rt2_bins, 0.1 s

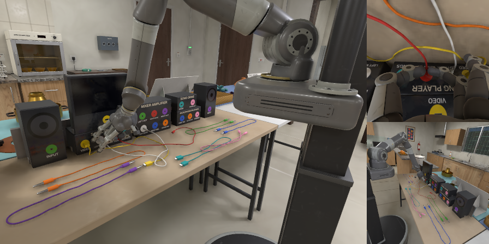R 691 115 46, 51 -6 -86, 21 98 5, 4, tips 0 -17 159, 30 94 176, 0 10 161, -30 94 177. Base. Camera -7 718 437, 47 -82 -32, -86 -51 4

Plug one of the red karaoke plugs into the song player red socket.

0 129 128 128 128 128 128 255 128 130 127 128 128 128 128 126 126 128 128 128 128 128 128
